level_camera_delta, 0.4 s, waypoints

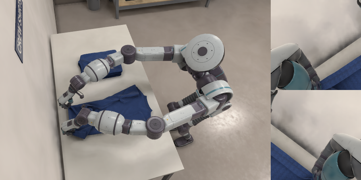R -424 1455 844, 0 100 1, -92 1 -38, 0, tips 19 58 149, 25 69 154, 5 65 153. L -365 1456 643, 0 100 0, 97 0 22, 0, tips 23 -53 151, 25 -72 154, 6 -64 152. Base. Camera 1509, 5 82 57, 100 -6 0

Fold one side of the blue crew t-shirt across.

R498518499t507524488i504478490m501492495 L498518500t502473487i504525489m501506497 B500500500
